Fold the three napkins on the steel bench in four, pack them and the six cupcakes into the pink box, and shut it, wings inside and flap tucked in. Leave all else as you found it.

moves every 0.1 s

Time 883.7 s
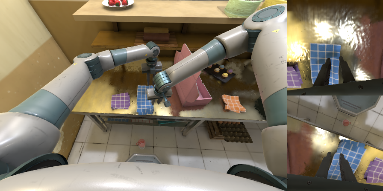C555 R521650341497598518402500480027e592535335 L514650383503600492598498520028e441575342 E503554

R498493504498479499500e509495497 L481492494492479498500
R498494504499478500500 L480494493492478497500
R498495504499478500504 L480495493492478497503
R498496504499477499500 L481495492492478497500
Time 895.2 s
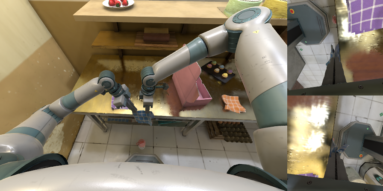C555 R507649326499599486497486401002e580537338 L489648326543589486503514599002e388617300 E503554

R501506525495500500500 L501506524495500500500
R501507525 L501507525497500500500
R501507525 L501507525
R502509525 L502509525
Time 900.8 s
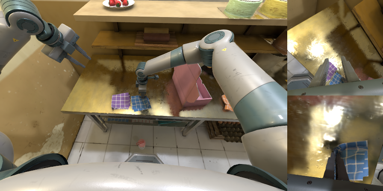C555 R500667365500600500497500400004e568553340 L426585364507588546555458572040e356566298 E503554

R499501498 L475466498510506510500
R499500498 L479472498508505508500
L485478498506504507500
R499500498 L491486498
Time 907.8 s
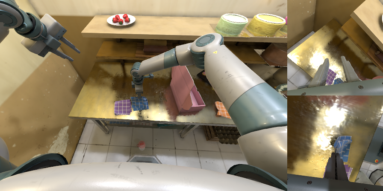C555 R493668366500600500511500401002e562556340 L418576363501584554563457565040e352561293 E503554

L502498499
hold
hold
R502492496
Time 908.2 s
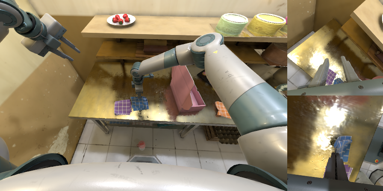C555 R493668366500600500511500401002e562556340 L418576363501584554563457565040e352561293 E503554

R503485492
R504477486
R505475481
R506479476499500501500
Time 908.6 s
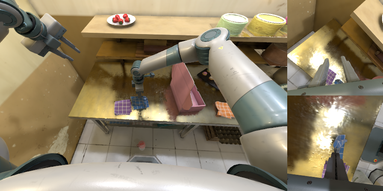C555 R494662362500600500511500401002e564551340 L418576363501584554563457565040e352561293 E503554

R508486472e513484499
R511493465499502503500
R514496457500503504500
R517497449500504506500
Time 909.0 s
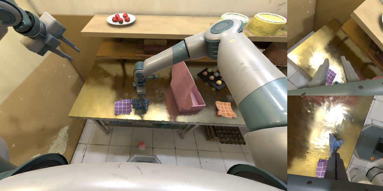C555 R497658352498600500509500400002e570545340 L418575363501584554563457565040e353560294 E503554

R521497443499504508500
R524498440499504509500e541498494
R526499439499505509500
R527499443499504508500
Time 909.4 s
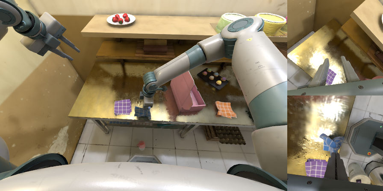C555 R505658333488599501504501400002e583543338 L418575363501584554563457565040e352561294 E503554

R528500448499503506500
R530500457499502504500
R532501464
R535503470
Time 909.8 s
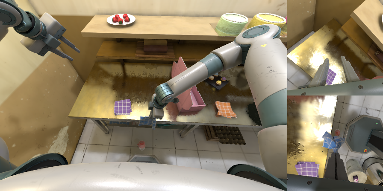C555 R514658318482598501501501400002e597548335 L418575363501584554563457565040e352561293 E503554

R538505472e537513485
R541507474e545522479
R543509475e552528473
R546509478e558529466
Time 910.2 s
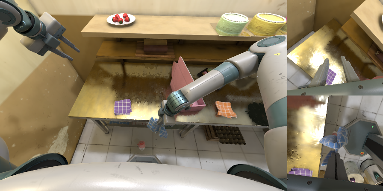C555 R527660309482598500501500400002e612554328 L418575363501584554563457565040e352561293 E503554

R548509481e559526460
R549508485e561520455
R550506488e558514451
R552504492e556509446
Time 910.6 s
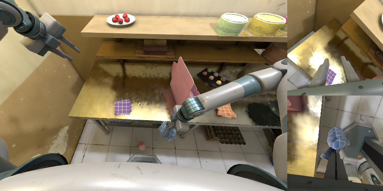C555 R543663304482598500501500400002e632562314 L418575363501584554563457565040e352561293 E503554

R554501495e555504441
R557501497e554499436
R560500497e549493434
R560500497e545493431
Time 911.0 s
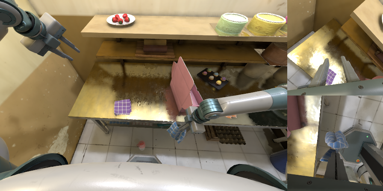C555 R562664303482598500501500400002e651562293 L418575364501584554563457565040e352561293 E503554

R559499497
R552499497
R546499498
R539497501
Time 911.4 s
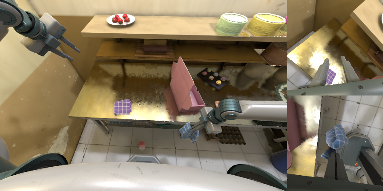C555 R580664303482598500501500400002e662559272 L418575364501584554563457565040e351561294 E503554

R535494505
R532490510
R529487514
R524486518
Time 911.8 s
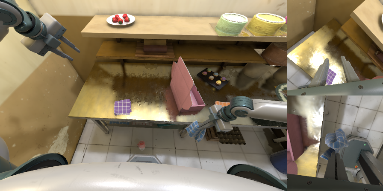C555 R592661306482598500501500400002e666556262 L418575364501584554563458565040e352561294 E503554

R519487520
R513490523500500499500
R508493527500499498500
R503495533501498495500
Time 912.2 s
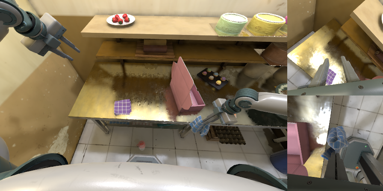C555 R597658313483598500501500400002e666554262 L418575364501584554563458565040e352561294 E503554

R500496538501496493500e486495543
R499496541501495490500e482493550
R499496542501494489500e478492553
R499497537500495490500
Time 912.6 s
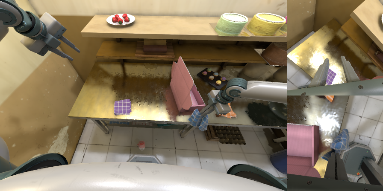C555 R597657327492600500507500400002e660552277 L418575364501584554563458565040e352561294 E503554

R499498529500495492500
R500498518501497495500
hold
hold
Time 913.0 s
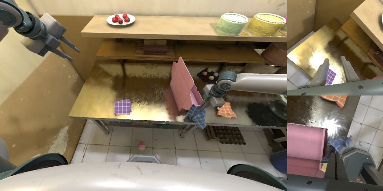C555 R597656335499600500511500401002e656551286 L418575363501584554563458565040e352561293 E503554

hold
R500500499500500500500
R500500499
hold
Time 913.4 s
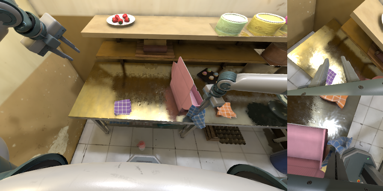C555 R597657335499600500511500401002e656551286 L418575364501584554563458565040e352561294 E503554

hold
hold
hold
R500499489
R501499479 L500500499
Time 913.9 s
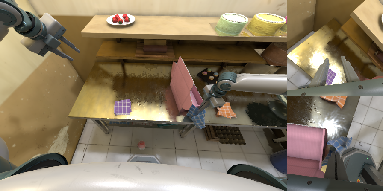C555 R597657334500600500511500401002e656551285 L418575364501584554563458565040e352561293 E503554

R501499466
R501499458 L501501498
R501499454
R501500455 L501501498
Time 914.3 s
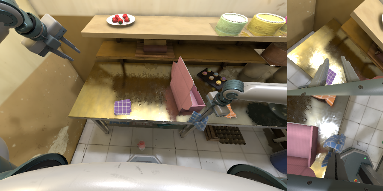C555 R597656320500600501511501401002e660552277 L418576364501584554563458565040e352561294 E503554

R500500460e510501477 L501502499
R497501466499501501500e507500483 L501503499
R492503473499502504500 L501503499
R486506476499504507500 L501502499
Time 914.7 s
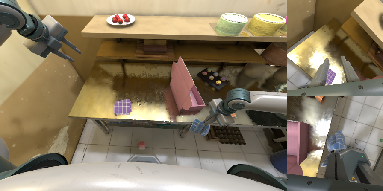C555 R596657309497600500510500400002e663553270 L418577364501584554563458565040e352562294 E503554

R479509479499505510500 L501502499
R474509481500506511500 L501502499
R469509485500506510500 L501503498
R466507489500505509500 L501504499
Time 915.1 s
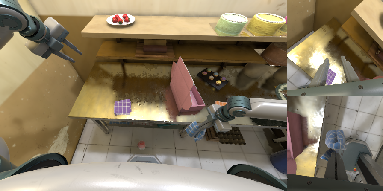C555 R588661304486599500503501400002e664556267 L419578364501584554563458565040e352562294 E503554

R461504495 L502505498
R457501498 L502506498500500499500
R450499500e476511553 L504508497499500499500
R444499500e469513561 L505510497498501498500
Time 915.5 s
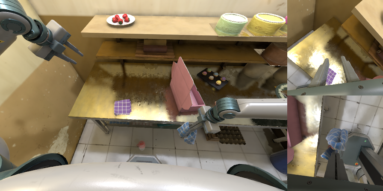C555 R573661303482598500501500400002e660559277 L420580363502584554563457565040e352563293 E503554

R440499501e462516565 L507513496497501497500
R438499501e457519564 L509515495496501496500
R441499501500501501500e456520557 L510518494495501495500
R445497501500502501500e455518551 L512520493494501494500
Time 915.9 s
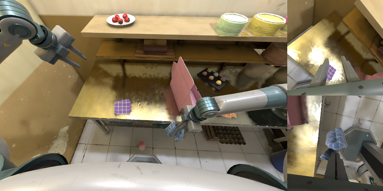C555 R553661303483598500501500400002e646565299 L423586362506587549562458566040e352565293 E503554

R449493500501506500500 L513522492494502494500
R451487501501510499500 L515523492494502493500
R453482501501516499500 L516526491493502493500
R456479502501520498500 L516527491492502492497
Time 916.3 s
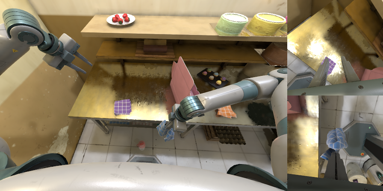C555 R536657304484599503488501401002e630570314 L428594360514589542560458568039e352569292 E503554

R462479502501522498500 L517529491491502492500
R468481501500522498500 L518530490491502492500
R476485501500522499500 L520531490491502491500e502513497
R482489501499521499500 L521531489491502491500
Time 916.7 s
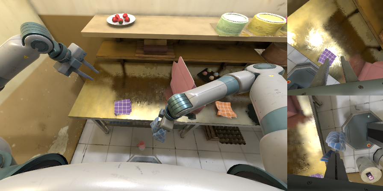C555 R526651305487599507463502407002e616574323 L434605357524592532557460571037e353574291 E503554

R486492500498520499500 L521532489490502490500
R488494500498520499500 L521533488490502490500
R489495500498520499500 L521534489490502490500
R490495501498521499500e481504507 L520534489490503490500
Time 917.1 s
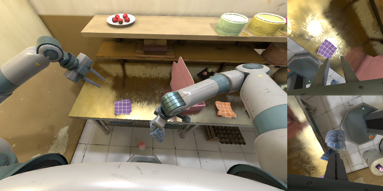C555 R521649305491599507442500418002e608576327 L441617354535591521555462575037e353579289 E503554

R490495501498521499500e482503507 L521534489490503490500
R491495501498522498500 L521533489490503490500
R491495500497522499500 L521533489490502490500
R492495501497522499500 L521532489490502491500
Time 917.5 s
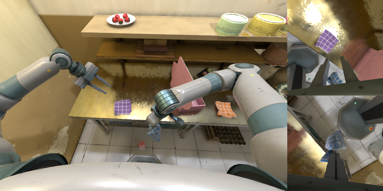C555 R518648305494600506423500436002e602578329 L447628350547588509553465577037e355586288 E503554

R493496501497522499500 L520532489490502491500
R494496501498521499500 L521532489490502491500
R494497500498521499500 L519531490491502491500
R494496500498521499500 L519529490491502491500
